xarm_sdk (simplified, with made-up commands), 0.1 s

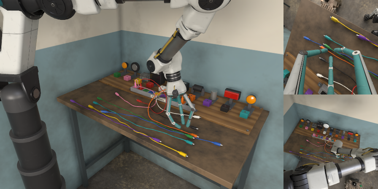R 218 -577 56, -15 -25 -96, 48 83 -29, 26, tips 0 -19 200, 17 10 200, -17 10 199. Base. Camera -589 -516 608, 88 13 -46, 14 -99 -1
arm.set_servo_cartesian([217.6, -576.8, 56.0, -163.2, -0.2, 150.0])
arm.set_gripper_position(125)
arm.move_thumb(0.0, -19.1, 199.5)
arm.move_index(16.8, 9.8, 199.6)
arm.move_middle(-16.5, 10.0, 199.2)
base.move(0.0, 0.0, 0.0)

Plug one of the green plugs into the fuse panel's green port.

arm.set_servo_cartesian([216.5, -577.5, 50.2, -159.8, -0.4, 150.0])
arm.set_gripper_position(102)
arm.move_thumb(0.0, -15.1, 199.5)
arm.move_index(13.8, 7.8, 199.6)
arm.move_middle(-13.5, 8.0, 199.2)
base.move(0.1, 0.1, 0.0)
